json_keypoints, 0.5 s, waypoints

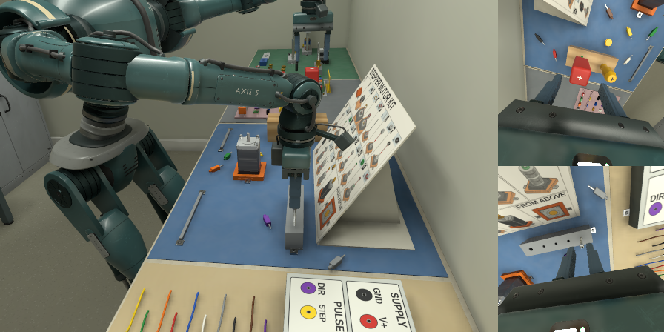R 544 -138 109, -1 -1 -100, 27 -96 1, 22. L 439 375 263, 1 0 -100, -95 -30 -1, 70. Base. Camera 713 -721 516, -36 80 -48, 92 39 -5
{"right": {"points": [545.2, -136.5, 228.9, 538.5, -117.9, 108.7, 549.6, -158.3, 109.2]}, "left": {"points": [437.9, 375.0, 383.3, 396.0, 361.7, 263.0, 482.0, 388.5, 263.7]}, "base": [0.0, 0.0, 0.000]}

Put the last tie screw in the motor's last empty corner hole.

{"right": {"points": [545.4, -137.3, 214.3, 539.0, -119.0, 94.0, 550.1, -159.3, 94.6]}, "left": {"points": [438.0, 375.0, 383.3, 396.1, 361.7, 263.0, 482.1, 388.5, 263.7]}}
